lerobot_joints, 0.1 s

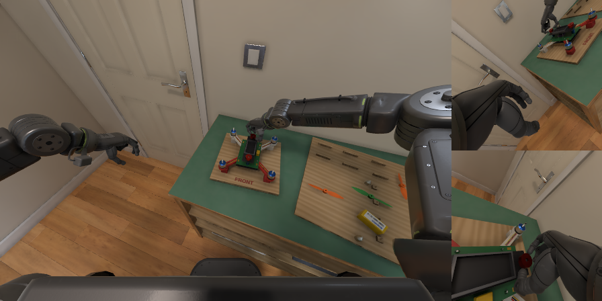R joints 102 35 -123 91 78 -32 35, 599 -120 95, -1 -2 -100, 85 52 -2, 19, tips 14 17 91, 15 61 92, 5 36 61, -8 33 53, -18 33 48. L joints 119 92 -120 126 85 -53 6, 429 317 172, 0 0 -100, -87 50 0, 32, tips 13 -17 104, 20 -62 105, 5 -62 105, -8 -34 55, -18 -32 50. Torso joints 756. Base. Head 0 50. Camera 130 1 562, 64 0 -77, 0 -100 0
{"right_j1.pos": 102.3, "right_j2.pos": 34.8, "right_j3.pos": -123.4, "right_j4.pos": 91.0, "right_j5.pos": 78.3, "right_j6.pos": -31.7, "right_j7.pos": 35.0, "right_grip.pos": 23, "right_thumb_x.pos": 13.5, "right_thumb_y.pos": 17.3, "right_thumb_z.pos": 90.5, "right_index_x.pos": 14.5, "right_index_y.pos": 61.0, "right_index_z.pos": 91.9, "right_middle_x.pos": 5.4, "right_middle_y.pos": 36.4, "right_middle_z.pos": 61.1, "right_ring_x.pos": -7.9, "right_ring_y.pos": 33.1, "right_ring_z.pos": 53.2, "right_little_x.pos": -18.1, "right_little_y.pos": 32.6, "right_little_z.pos": 48.5, "left_j1.pos": 118.7, "left_j2.pos": 91.5, "left_j3.pos": -119.7, "left_j4.pos": 126.2, "left_j5.pos": 84.7, "left_j6.pos": -52.7, "left_j7.pos": 6.5, "left_grip.pos": 40, "left_thumb_x.pos": 12.8, "left_thumb_y.pos": -16.7, "left_thumb_z.pos": 104.1, "left_index_x.pos": 20.3, "left_index_y.pos": -61.5, "left_index_z.pos": 105.2, "left_middle_x.pos": 4.9, "left_middle_y.pos": -61.8, "left_middle_z.pos": 104.9, "left_ring_x.pos": -8.5, "left_ring_y.pos": -33.7, "left_ring_z.pos": 55.5, "left_little_x.pos": -18.1, "left_little_y.pos": -32.5, "left_little_z.pos": 50.1, "t1.pos": 756.3, "forward.pos": 0.0, "left.pos": 0.0, "turn_left.pos": 0.0, "pan.pos": 0.1, "tilt.pos": 49.9}

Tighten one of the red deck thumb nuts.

{"right_j1.pos": 91.7, "right_j2.pos": 37.4, "right_j3.pos": -108.2, "right_j4.pos": 80.9, "right_j5.pos": 107.1, "right_j6.pos": -37.8, "right_j7.pos": -20.9, "right_grip.pos": 23, "right_thumb_x.pos": 13.9, "right_thumb_y.pos": 17.3, "right_thumb_z.pos": 90.6, "right_index_x.pos": 13.6, "right_index_y.pos": 61.0, "right_index_z.pos": 91.9, "right_middle_x.pos": 5.4, "right_middle_y.pos": 36.5, "right_middle_z.pos": 61.4, "right_ring_x.pos": -7.7, "right_ring_y.pos": 32.9, "right_ring_z.pos": 53.4, "right_little_x.pos": -18.1, "right_little_y.pos": 32.6, "right_little_z.pos": 49.5, "left_j1.pos": 118.6, "left_j2.pos": 91.4, "left_j3.pos": -119.7, "left_j4.pos": 126.2, "left_j5.pos": 84.6, "left_j6.pos": -52.5, "left_j7.pos": 6.6, "left_grip.pos": 40, "left_thumb_x.pos": 12.9, "left_thumb_y.pos": -16.5, "left_thumb_z.pos": 104.2, "left_index_x.pos": 20.3, "left_index_y.pos": -61.1, "left_index_z.pos": 105.1, "left_middle_x.pos": 4.8, "left_middle_y.pos": -61.9, "left_middle_z.pos": 104.9, "left_ring_x.pos": -8.5, "left_ring_y.pos": -33.8, "left_ring_z.pos": 55.6, "left_little_x.pos": -18.0, "left_little_y.pos": -32.3, "left_little_z.pos": 49.4, "t1.pos": 757.2, "forward.pos": -0.1, "left.pos": 0.0, "turn_left.pos": 0.0, "pan.pos": 0.1, "tilt.pos": 49.9}
